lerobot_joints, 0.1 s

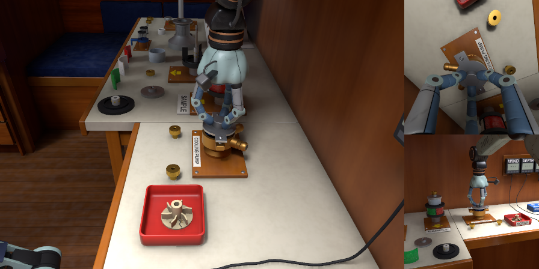R joints 2 37 66 0 68 -115, 592 -26 91, -1 0 -100, -39 92 0, 23, tips 0 -19 146, 17 10 145, -17 10 146. Torso joints 210. Camera 436 -530 410, 19 80 -56, 98 -22 2
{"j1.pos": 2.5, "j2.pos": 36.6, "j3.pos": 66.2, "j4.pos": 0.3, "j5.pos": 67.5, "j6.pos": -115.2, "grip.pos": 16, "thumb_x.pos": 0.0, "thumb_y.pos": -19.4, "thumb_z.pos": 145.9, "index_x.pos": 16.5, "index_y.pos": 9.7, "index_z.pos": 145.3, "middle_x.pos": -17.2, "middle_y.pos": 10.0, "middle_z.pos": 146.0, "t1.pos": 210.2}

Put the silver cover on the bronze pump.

{"j1.pos": 2.5, "j2.pos": 37.0, "j3.pos": 66.7, "j4.pos": 0.3, "j5.pos": 66.6, "j6.pos": -115.2, "grip.pos": 6, "thumb_x.pos": 0.0, "thumb_y.pos": -5.3, "thumb_z.pos": 139.3, "index_x.pos": -0.5, "index_y.pos": 0.2, "index_z.pos": 136.0, "middle_x.pos": 2.1, "middle_y.pos": -1.2, "middle_z.pos": 135.1, "t1.pos": 210.3}
